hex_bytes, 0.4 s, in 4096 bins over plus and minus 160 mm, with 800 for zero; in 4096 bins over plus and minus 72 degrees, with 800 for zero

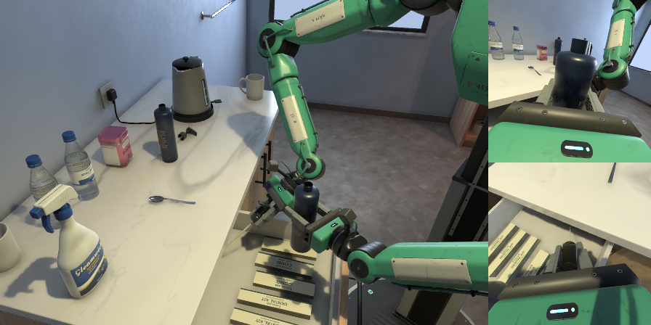R 34 717 729, -70 67 -26, -37 -2 93, 29. L 130 593 642, -60 0 80, 80 1 60, 55. Camera 850, 0 58 81, 100 0 0

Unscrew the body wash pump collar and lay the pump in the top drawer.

7D47EC84A80A80380ABEC8008008008008008008DA
